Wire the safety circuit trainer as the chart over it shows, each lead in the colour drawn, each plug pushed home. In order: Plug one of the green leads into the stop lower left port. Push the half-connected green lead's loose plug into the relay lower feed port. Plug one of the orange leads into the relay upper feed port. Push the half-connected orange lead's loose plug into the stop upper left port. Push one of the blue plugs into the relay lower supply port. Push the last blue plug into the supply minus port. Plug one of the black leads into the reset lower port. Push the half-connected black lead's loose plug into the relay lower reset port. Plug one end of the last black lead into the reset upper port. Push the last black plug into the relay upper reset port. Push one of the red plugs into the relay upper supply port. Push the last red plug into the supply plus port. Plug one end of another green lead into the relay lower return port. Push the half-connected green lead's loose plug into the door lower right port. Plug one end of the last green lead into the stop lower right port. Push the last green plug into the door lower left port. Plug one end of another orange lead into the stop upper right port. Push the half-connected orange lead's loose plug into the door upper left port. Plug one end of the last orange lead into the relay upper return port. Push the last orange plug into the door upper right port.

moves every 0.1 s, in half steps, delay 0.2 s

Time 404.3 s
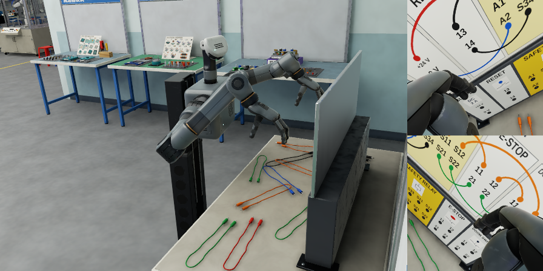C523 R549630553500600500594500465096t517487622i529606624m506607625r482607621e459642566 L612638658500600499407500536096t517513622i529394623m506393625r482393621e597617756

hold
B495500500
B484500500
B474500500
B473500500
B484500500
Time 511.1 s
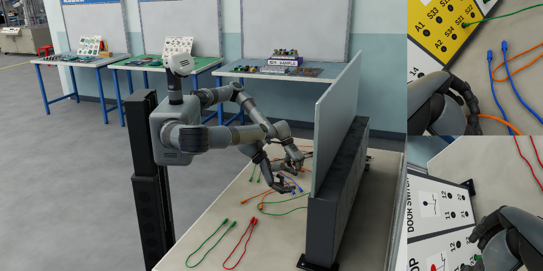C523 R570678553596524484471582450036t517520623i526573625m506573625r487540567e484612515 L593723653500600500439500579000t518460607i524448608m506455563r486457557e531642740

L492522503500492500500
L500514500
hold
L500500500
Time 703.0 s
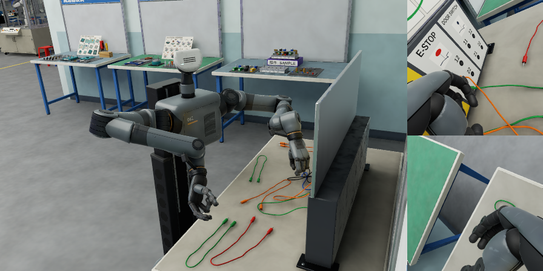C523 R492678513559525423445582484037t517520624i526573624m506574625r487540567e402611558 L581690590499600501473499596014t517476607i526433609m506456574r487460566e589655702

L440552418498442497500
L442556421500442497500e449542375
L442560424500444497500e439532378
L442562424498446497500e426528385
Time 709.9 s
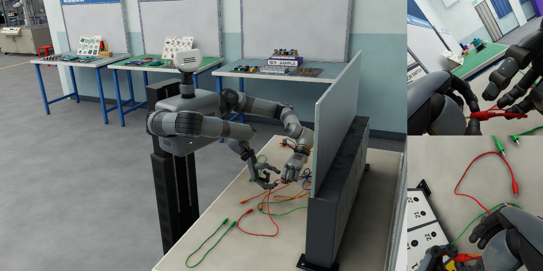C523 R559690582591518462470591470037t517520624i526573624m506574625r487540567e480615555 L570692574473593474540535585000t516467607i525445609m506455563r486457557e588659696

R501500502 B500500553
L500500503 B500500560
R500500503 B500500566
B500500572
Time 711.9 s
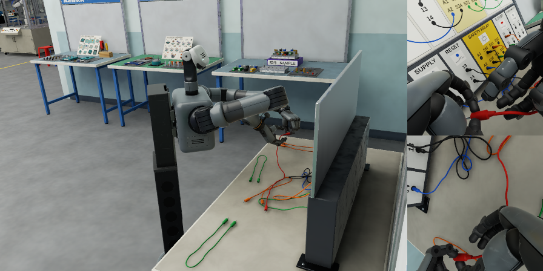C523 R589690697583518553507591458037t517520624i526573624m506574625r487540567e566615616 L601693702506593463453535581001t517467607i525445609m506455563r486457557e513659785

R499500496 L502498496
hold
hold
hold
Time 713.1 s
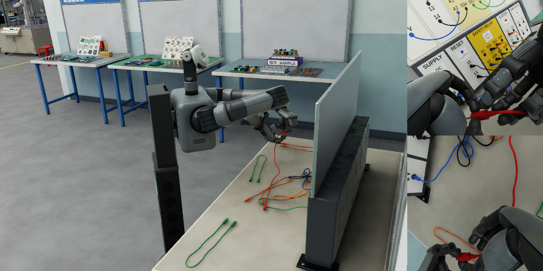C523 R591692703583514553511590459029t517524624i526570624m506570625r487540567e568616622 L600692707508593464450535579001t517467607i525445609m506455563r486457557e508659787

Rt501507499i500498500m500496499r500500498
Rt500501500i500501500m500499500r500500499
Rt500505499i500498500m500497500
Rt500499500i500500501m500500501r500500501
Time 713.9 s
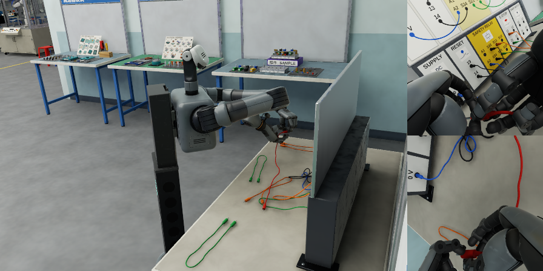C523 R594693706585511551513590459017t517531623i525565625m506564625r487540567e568619626 L600692707507593464450535579001t517467607i525445609m506455563r486457557e508659787

Rt500498500i499494500m500495500
Ri499494500m500495500
Ri500499500m500495500
Rm500495500
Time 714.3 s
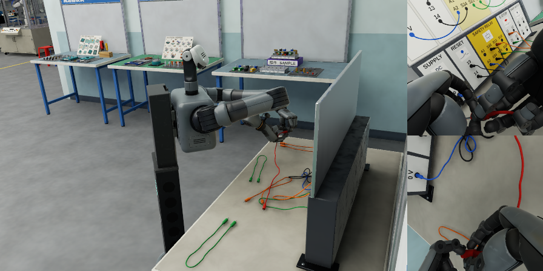C523 R594693706585511551513590459010t517532623i525559625m506558625r487540567e568619626 L600692707508593464450535579001t517467608i525445609m506455563r486457557e508659787

Rm500495500
Rm500495500
R500500500t500501500i500498499
Rt501514496i499491497m500494496r500500499
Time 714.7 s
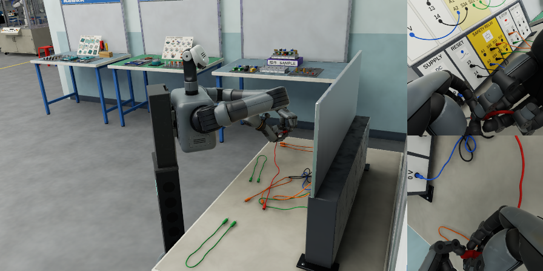C523 R594693706585511551513590459008t517531623i525559625m506552625r487540567e568619626 L600692707507593464450535579001t517467608i525445609m506455563r486457557e508659787

Rt503525491i499486495m500489493r500500497
Rt504531487i499483493m500486491
Rm500489493r500500497
Rt503524490i499484494m500493496r500500497
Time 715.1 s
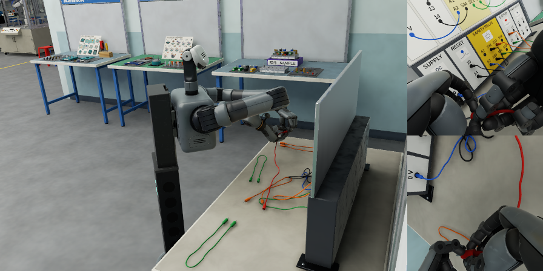C523 R594693706585511551513590459000t517535622i524558625m506546622r487540565e568619626 L600692707507593464450535579001t518467608i525445609m506455563r486457557e508659787

Rt503519493i499486496m500495498
Rt503520493i499485495r500500497
Rm500494497r500500497
Rt503521492i499484494m500493496 Lt501494497i499505497
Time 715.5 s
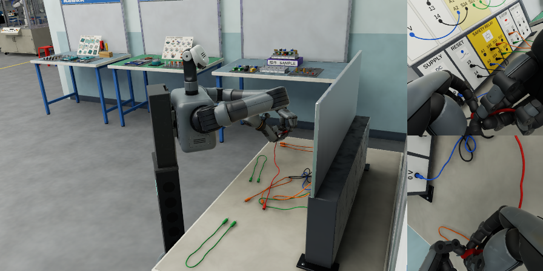C523 R594693706585511551513590459000t517536622i524558625m506545622r487541562e568619626 L600692707508593464450535579001t518467608i525445609m506455563r486457557e508659787

Rr500501497 Lt500499500i500501500
Lt500501500i500499500
Lt500502500i500498500
Rr500501499 Lt500502499i500498499
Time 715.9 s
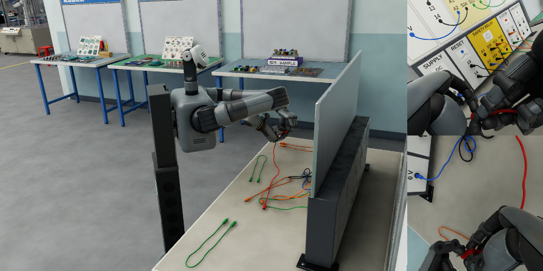C523 R594693705585511551513590459000t517536623i524558626m506545622r487541558e568619626 L600692707508593464450535579002t517468608i525444609m506455563r486457557e508659787

Lt500502500i500497500
Lt501507500i501491500m500501504r500501503
Lt501509501i501490500m500500506r500502506
Lt500506501m500500506r500503507
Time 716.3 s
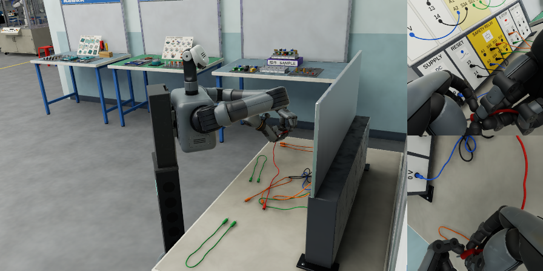C523 R594693706585511551513590459000t516536623i524558626m506544622r486542557e568619626 L600692707507593464450535579006t517471608i525441609m506455563r486457557e508659787

Lt499502500m500500506r500501506
L500498500m500500505r500500504
L501496502t500499499m500501505
L507490509t500498499
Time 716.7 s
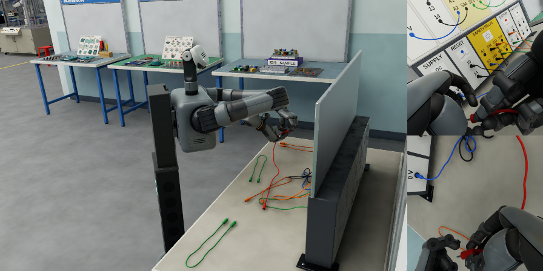C523 R594693706585511551513590459000t516536623i524558626m506544622r486542557e568619626 L600692707507593464450535579017t517478609i526432609m506456570r487460564e508659787

L515478522502502499500t500497499r500500501
R500500497 L507470541506506501500t500498500
R504498492498504501500 L487472567513514500500
R509496473496510501500 L467478590518520501500
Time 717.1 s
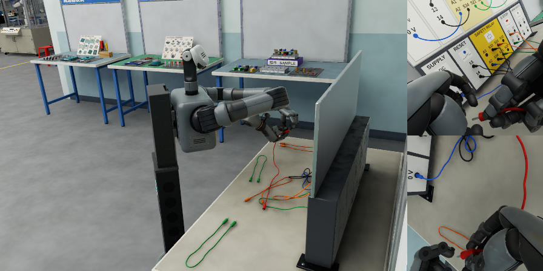C523 R594693706585511551513590459000t516536623i524558626m506544622r486542557e568619626 L602690709508593464451535580015t517476607i526432609m506457575r487460566e509658787

R519490447492520503500 L453482601521522501500
R528488419488528504500 L450482604521524501500e467462523
R536484400487534506500t503523491i499483494m500493496 L451482603521526501500
R539484392487538506500e494482454 L451482603524526501500
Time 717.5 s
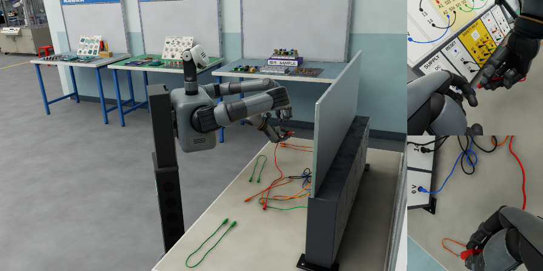C523 R597691697590514542507589455000t516536623i524558626m506544622r486542557e568618623 L594685730504597476463523590014t517475608i526432609m506457575r487460567e504653791

R539486392485540507500t504526489i498481493m500491495e492482455 L448486602524524501500
R541486394485540507500t504529487i498479491m500489493e491486456 L452486597521522501500
R541484394485538507500t505530486i498478491m500489493 L459488581518520503500
R541484394485538507500 L474490554512514503500
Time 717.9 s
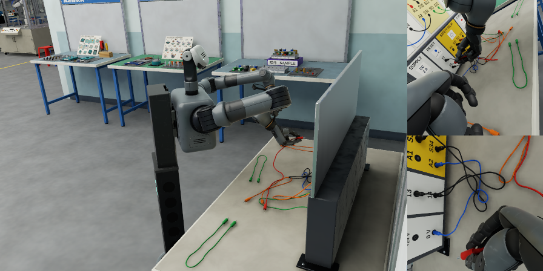C523 R605689673596522514489583446000t516537623i524558626m506544622r486542557e567614613 L584681752502600492480508598014t517475608i526432609m506457575r487460567e496645795

R542486392487538506500 L489496524
R537492396487536506500t504528487m500490494r500501500
R524504402488530504500t504525489i498480492m500492495
R509516409490522503500t504522491i498481493m500493496
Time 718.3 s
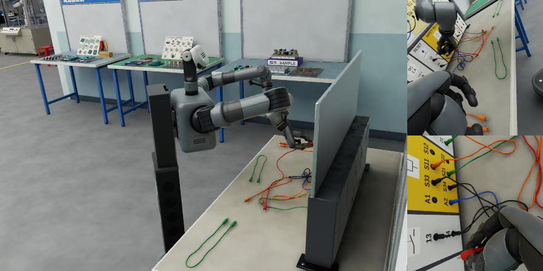C523 R614686649595527485470577443000t516537623i524558626m506543622r486542556e565613603 L579680762501600499488501599014t517475608i526432609m506457575r487460567e493642797

R498528414494516502500t503522492i498482493m500494496e489504463 L498500501
R491536418496514501500
R491536421496512501500
R491534428496510501500
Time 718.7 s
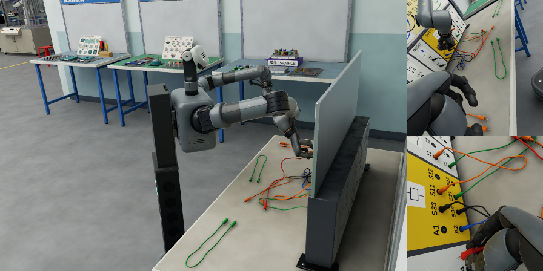C523 R615690630591528469459572444000t516537623i524558626m506543622r486543556e563614595 L579680762500600499488501599014t517475608i526432609m506457575r487460567e493642796

R492526445497508502500
R494516464498506501500
R498506484 L498500501
hold
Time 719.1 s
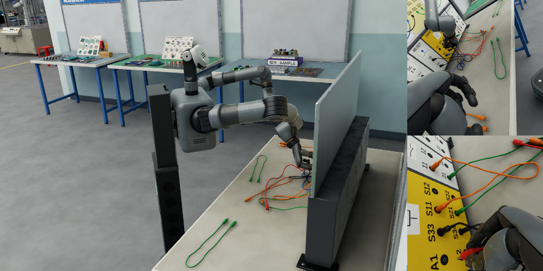C523 R613696615588528462454570445000t516537623i524558626m506544622r486543556e560616587 L579680762500600500488500599014t517475608i526432609m506457575r487460567e493642797

hold
R500500500
hold
hold
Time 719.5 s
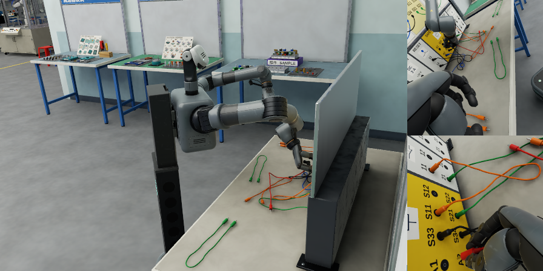C523 R613697614588528461454570446000t516537623i524558626m506544622r486543556e560616586 L579680762500600499488501599014t517475608i526432609m506457575r487460567e493642797

hold
hold
R513498494498502501500
R527498489
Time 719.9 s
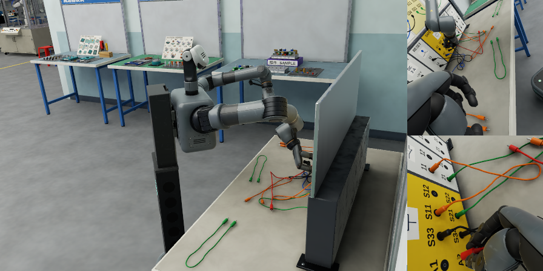C523 R613697614588528461454570446000t516537623i524558626m506544622r486543556e560616586 L579680762500600500488500599014t517475608i526432609m506457575r487460567e493642797

R533498487499502498500
R531498488 L500500497
R527498489
R524500489
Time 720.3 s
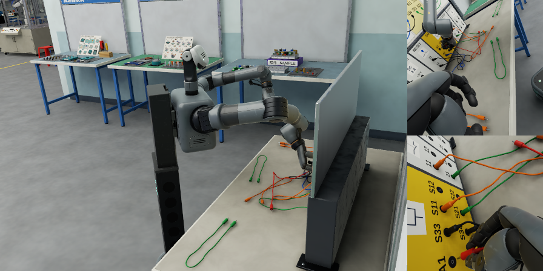C523 R618697612587527460453570446000t516537623i524558626m506544622r486543556e560617587 L579680762500600500488500599014t517475608i526432609m506457575r487460567e493642797

R523500487
R523498487t504524491i498481493m500492496
R524500486t504527489i498479492m500491495
R526500484t505529487i498477491m500490494
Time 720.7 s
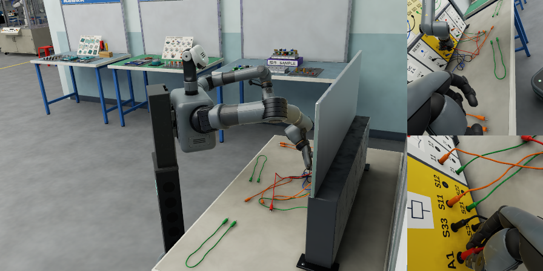C523 R622697610587527460453570446000t516537623i524558626m506544622r486543556e560617586 L579680762500600499488501599014t517475608i526432609m506457575r487460567e493642797

Rt505530485i498476490m500489492
R522502485
Rm500489493
hold
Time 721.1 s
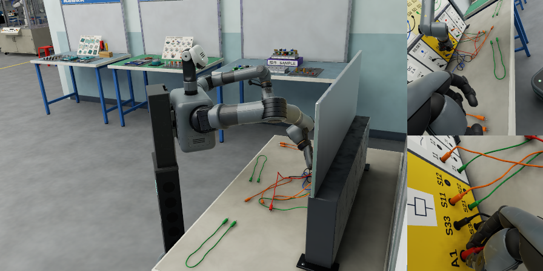C523 R624697610587528460453570446000t516538623i525559627m506543622r486543556e560618586 L579680763500600499488501599014t517475608i526432609m506457575r487460567e493642797

hold
hold
hold
hold
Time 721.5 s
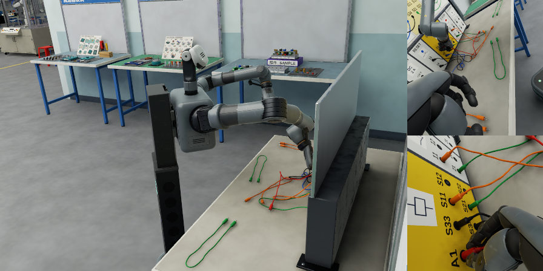C523 R624697609587528460453570446000t516538623i525559627m506544622r486543556e560618586 L579680763500600499488501599014t517475608i526432609m506457575r487460567e493642797

hold
hold
hold
hold
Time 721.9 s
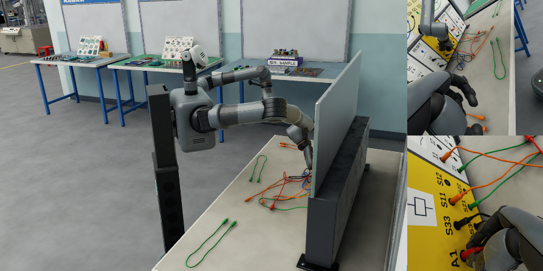C523 R624697609587528460453570446000t516538623i525559627m506544622r486543556e560618586 L579680763500600499488501599014t517475608i526432609m506457575r487460567e493642797

hold
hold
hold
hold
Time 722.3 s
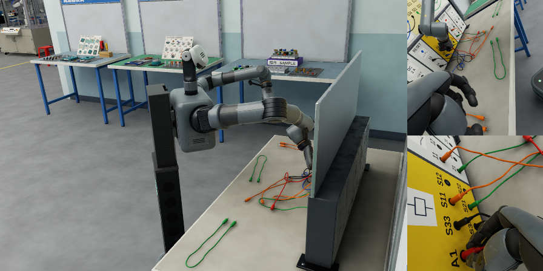C523 R624697609587528460453570446000t516538623i525559627m506544622r486543556e560618586 L579680763500600499488501599014t517475608i526432609m506457575r487460567e493642797

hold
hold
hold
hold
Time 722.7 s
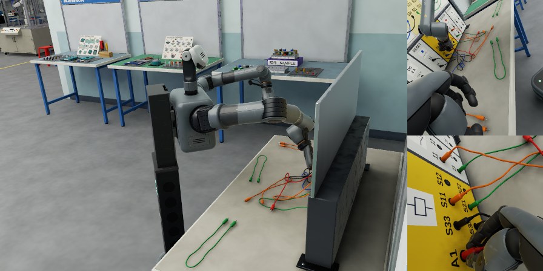C523 R624697609587528460453570446000t516538623i525559627m506544622r486543556e560618586 L579680763500600499488501599014t517475608i526432609m506457575r487460567e493642797

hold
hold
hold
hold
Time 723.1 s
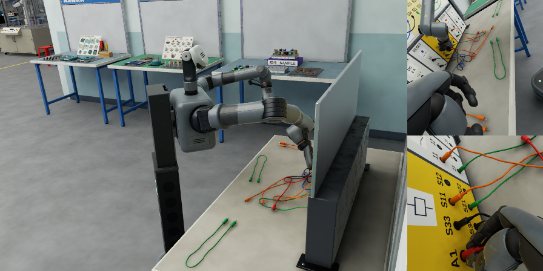C523 R624697609587528460453570446000t516538623i525559627m506544622r486543556e560618586 L579680763500600499488501599014t517475608i526432609m506457575r487460567e493642797

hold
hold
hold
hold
